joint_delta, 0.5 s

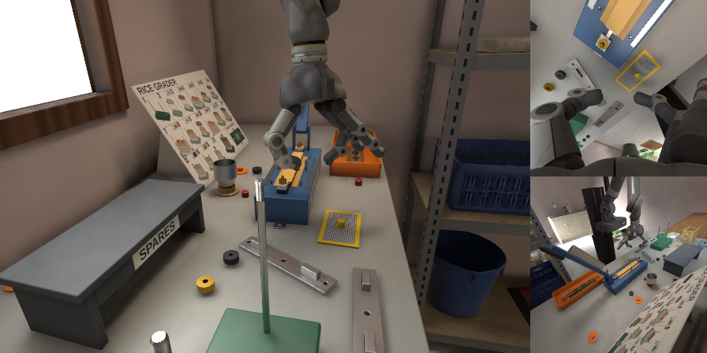R joints -15 33 -47 120 22 57 81, 462 -167 140, -4 10 -99, -89 -46 -1, 48, tips 0 -37 159, 30 125 157, 0 35 161, -30 125 157. Torso joints 785. Base. Camera 482 397 356, 11 -91 -39, -99 -11 -4

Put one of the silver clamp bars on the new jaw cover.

R425449542556440486439501t500500500i500500500m500500500r500499500 B500500500
